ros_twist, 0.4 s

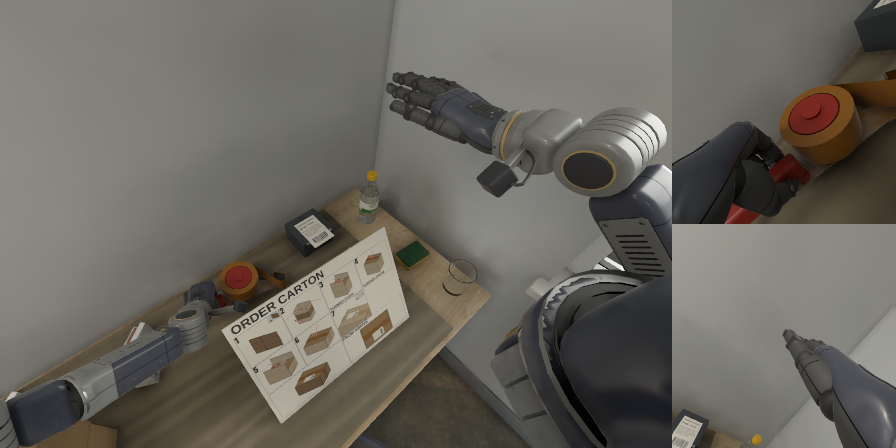R 442 -289 554, 55 15 -82, 80 21 57, 28, tips 56 104 74, 26 140 101, 4 153 102, -18 145 98, -40 123 85. L 563 162 59, 18 1 -98, -98 0 -18, 14, tips 17 -35 123, 15 -65 125, 3 -63 125, -13 -61 120, -27 -59 109. Base. Head -20 50. Camera 106 -27 839, 60 -22 -77, -34 -94 0

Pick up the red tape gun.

right_twist: {linear: {x: 0.000, y: 0.000, z: 0.000}, angular: {x: 0.00, y: 0.00, z: 0.00}}
right_gripper: {position: 0.027}
right_thumb: {thumb_x: 0.000, thumb_y: 0.000, thumb_z: 0.000}
right_index: {index_x: 0.000, index_y: 0.000, index_z: 0.000}
right_middle: {middle_x: 0.000, middle_y: 0.000, middle_z: 0.000}
right_ring: {ring_x: 0.000, ring_y: 0.000, ring_z: 0.000}
right_little: {little_x: 0.000, little_y: 0.000, little_z: 0.000}
left_twist: {linear: {x: 0.060, y: -0.021, z: 0.044}, angular: {x: 0.19, y: -0.40, z: -0.42}}
left_gripper: {position: 0.000}
left_thumb: {thumb_x: -0.002, thumb_y: 0.002, thumb_z: 0.003}
left_index: {index_x: 0.000, index_y: 0.003, index_z: -0.002}
left_middle: {middle_x: 0.000, middle_y: 0.002, middle_z: 0.000}
left_ring: {ring_x: 0.000, ring_y: 0.000, ring_z: 0.000}
left_little: {little_x: 0.000, little_y: 0.000, little_z: 0.000}
cmd_vel: {linear: {x: 0.000, y: 0.000}, angular: {z: 0.000}}
head: {pan: 0.00, tilt: 0.00}
